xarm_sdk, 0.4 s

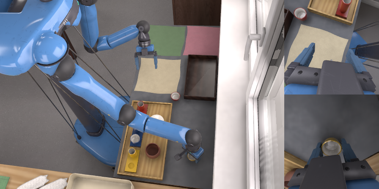R 609 -335 26, 0 0 -100, 81 -58 0, 55. L 319 131 125, 7 -57 -82, -99 -12 0, 94. Base. Camera 649 -856 1479, -20 50 -84, 98 16 -14
right.set_servo_cartesian([609.4, -334.9, 26.3, -179.9, 0.2, 54.5])
right.set_gripper_position(496)
left.set_servo_cartesian([318.7, 130.7, 125.0, -179.9, -35.1, -83.2])
left.set_gripper_position(850)
base.move(0.0, 0.0, 0.0)

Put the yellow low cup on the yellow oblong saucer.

right.set_servo_cartesian([609.7, -334.9, 26.5, -180.0, 0.2, 54.5])
right.set_gripper_position(448)
base.move(-0.1, 0.1, 0.0)
